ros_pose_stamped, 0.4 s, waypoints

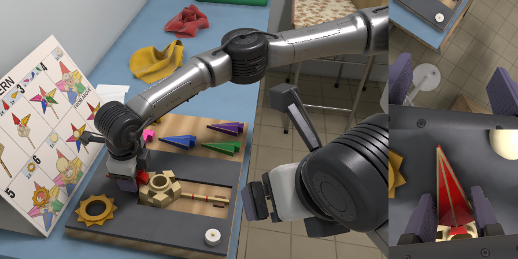R 658 -1 72, -3 -15 -99, -17 -97 15, 44. L 391 290 349, 14 -56 -82, -97 -25 0, 94. Base. Camera 500 608 713, 2 -77 -63, -100 -3 0
right_pose: {position: {x: 0.6582, y: -0.0011, z: 0.0721}, orientation: {x: 0.993, y: -0.088, z: -0.006, w: 0.074}}
right_gripper: {position: 0.0435}
left_pose: {position: {x: 0.3906, y: 0.2903, z: 0.3486}, orientation: {x: 0.753, y: -0.586, z: 0.236, w: 0.185}}
left_gripper: {position: 0.0940}
base: {forward: 0.0000, left: 0.0000, turn_left: 0.000}

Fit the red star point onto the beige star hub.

right_pose: {position: {x: 0.6579, y: 0.0000, z: 0.0673}, orientation: {x: 0.995, y: -0.088, z: -0.004, w: 0.044}}
right_gripper: {position: 0.0335}
left_pose: {position: {x: 0.3906, y: 0.2904, z: 0.3486}, orientation: {x: 0.753, y: -0.586, z: 0.236, w: 0.185}}
